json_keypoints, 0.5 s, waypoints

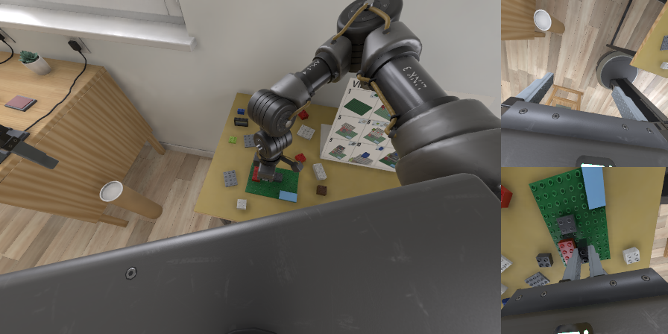R 353 -120 69, 0 0 -100, -91 42 0, 15. L 383 406 321, 0 0 -100, -33 -94 0, 110. Camera 113 -13 626, 45 -10 -89, -21 -98 0
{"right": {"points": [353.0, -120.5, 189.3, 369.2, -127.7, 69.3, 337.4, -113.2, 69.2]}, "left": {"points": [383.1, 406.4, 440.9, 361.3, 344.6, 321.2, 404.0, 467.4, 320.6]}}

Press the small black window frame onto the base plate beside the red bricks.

{"right": {"points": [353.5, -119.5, 167.3, 362.9, -123.6, 47.3, 344.7, -115.2, 47.3]}, "left": {"points": [383.0, 406.5, 440.9, 361.2, 344.7, 321.2, 403.9, 467.5, 320.6]}}
